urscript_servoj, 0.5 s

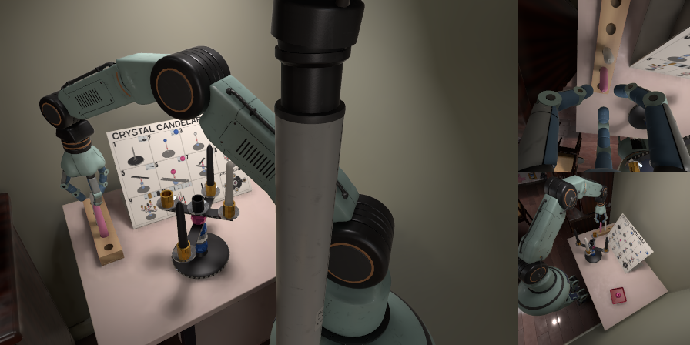R joints -21 44 66 -4 62 145, 579 221 182, 1 0 -100, -55 -84 0, 35, tips 0 -26 146, 22 13 146, -22 13 146. Torso joints 273. Base. Camera -165 403 769, 54 -59 -59, -70 -71 7
servoj([-0.3612, 0.7760, 1.1449, -0.0611, 1.0819, 2.5337])
rq_move(192)
set_thumb([0.000, -0.026, 0.146])
set_index([0.022, 0.013, 0.146])
set_middle([-0.022, 0.013, 0.146])
set_torso([0.273])
set_base([0.000, 0.000, 0.0000])

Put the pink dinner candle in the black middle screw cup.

servoj([-0.3584, 0.8104, 1.1645, -0.0624, 1.0272, 2.5377])
rq_move(230)
set_thumb([0.000, -0.015, 0.143])
set_index([0.009, 0.005, 0.141])
set_middle([-0.009, 0.005, 0.141])
set_base([0.000, 0.000, 0.0001])
